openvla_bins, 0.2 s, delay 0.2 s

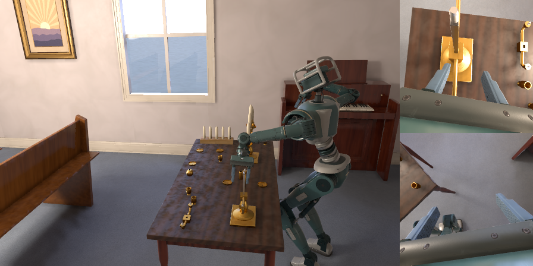R 772 -222 2438, -29 77 57, 64 -28 71, 110. L 198 236 1552, -13 98 -15, -95 -8 32, 61. Base. Camera 930, -3 -94 -34

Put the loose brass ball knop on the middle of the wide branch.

128 128 128 128 128 128 255 108 126 160 128 155 139 141 128 128 128
